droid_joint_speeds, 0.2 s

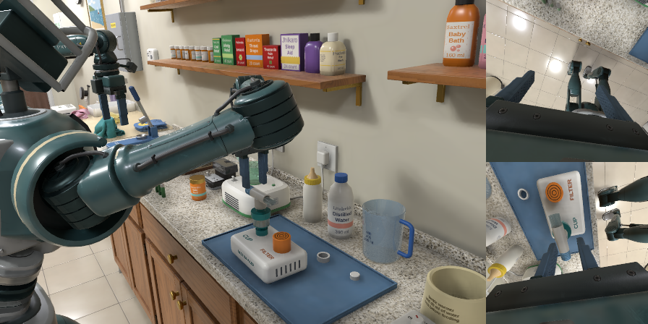R joints 117 42 -107 103 -70 88 -24, 445 -181 204, -1 -1 -100, -99 16 1, 35. L joints -13 125 43 119 -48 93 -132, 321 266 317, 0 0 -100, 0 -100 0, 110. Torso joints 342. Base. Camera -127 -842 547, 60 73 -32, 76 -65 -6

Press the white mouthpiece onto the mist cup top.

[0.29, 0.12, 0.20, 0.38, 0.27, 0.24, 0.31, 0.68, -0.01, 0.00, 0.00, -0.01, 0.00, 0.00, -0.01, 0.00, 0.000, 0.000, 0.000, 0.00]
